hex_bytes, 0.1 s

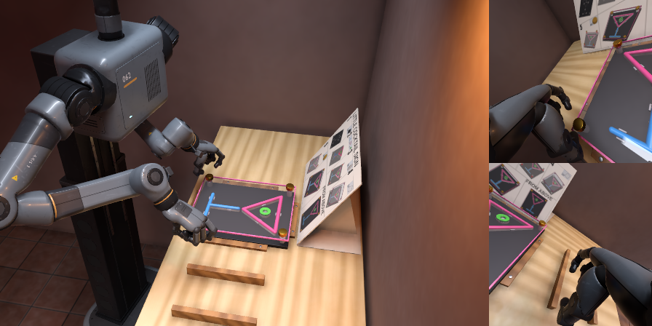R -127 885 857, 0 100 1, 94 0 -34, 30, tips 17 13 113, 27 76 109, 6 44 75, -13 40 66. L -114 927 1224, -1 100 0, -67 -1 -74, 26, tips 17 -17 108, 27 -75 109, 6 -44 75, -13 -41 67. Base. Camera 1006, 1 59 81, 100 -1 0

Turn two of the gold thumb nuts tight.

86E7D081F806801723BB98007F182D7F97EC7FB8008027F1800800800800800800800800800BF1800800800800800800800800800800800800800800800
